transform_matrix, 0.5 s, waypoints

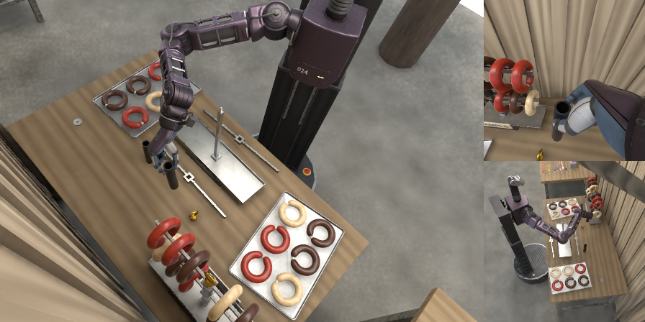R 590 -273 302, 32 48 -82, 77 -63 -7, 12, tips 13 22 104, 13 56 105, 6 37 52, -8 36 47, -18 35 43. Base. Camera 982 -13 1158, -50 -8 -86, -36 93 12
matrix: 0.547 0.775 0.317 0.590 0.610 -0.628 0.482 -0.273 0.573 -0.070 -0.817 0.302; gripper: 0.012; thumb: 0.013 0.022 0.104; index: 0.013 0.056 0.105; middle: 0.006 0.037 0.052; ring: -0.008 0.036 0.047; little: -0.018 0.035 0.043
base: 0.000 0.000 0.000

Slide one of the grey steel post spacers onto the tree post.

matrix: 0.547 0.775 0.317 0.588 0.610 -0.628 0.482 -0.273 0.573 -0.070 -0.816 0.303; gripper: 0.000; thumb: 0.015 0.040 0.098; index: 0.016 0.037 0.098; middle: 0.006 0.038 0.052; ring: -0.008 0.037 0.047
base: -0.113 0.044 0.122
